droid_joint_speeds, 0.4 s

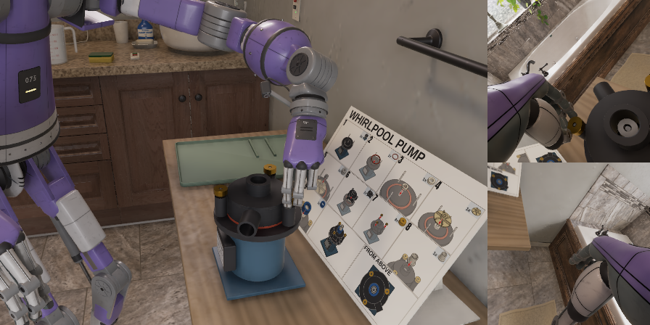R joints 17 27 25 130 36 -94 1, 393 -344 221, 0 0 -100, 100 0 0, 96, tips 15 -12 123, 21 106 124, 4 106 125, -13 107 122. L joints 94 22 -80 55 102 -57 -49, 617 44 203, 1 -1 -100, -31 95 -1, 5, tips 6 -40 122, 24 -64 126, 6 -56 124, -11 -44 55. Torso joints 469. Base. Camera 828 -571 596, -40 80 -45, 89 45 1

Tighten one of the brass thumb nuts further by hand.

[0.00, 0.00, 0.00, 0.00, 0.00, 0.00, 0.00, 0.00, 0.000, 0.000, 0.000, 0.000, 0.000, 0.000, 0.000, 0.000, 0.000, 0.000, 0.000, 0.000, -0.01, -0.09, 0.07, -0.20, 0.09, -0.16, -0.33, 0.93, -0.001, 0.008, 0.002, 0.002, -0.006, 0.001, 0.000, -0.006, 0.002, 0.002, 0.006, 0.013, 0.000, 0.000, 0.000, 0.000]
